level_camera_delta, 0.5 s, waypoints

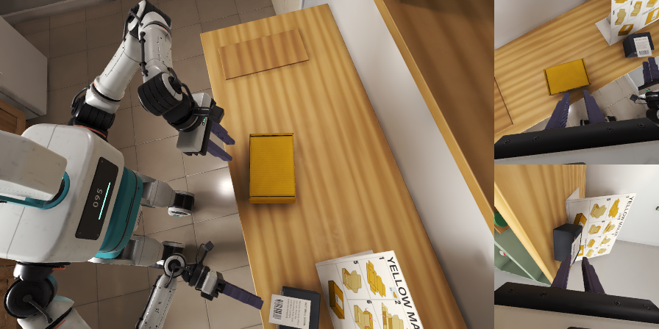R -39 891 -118, 89 23 -39, 21 -97 -9, 26. L -101 669 269, 34 94 -5, -14 0 -99, 34. Base. Camera 1852, -7 94 32, 100 8 0

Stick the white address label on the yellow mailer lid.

R533523485497500495500 B500500500
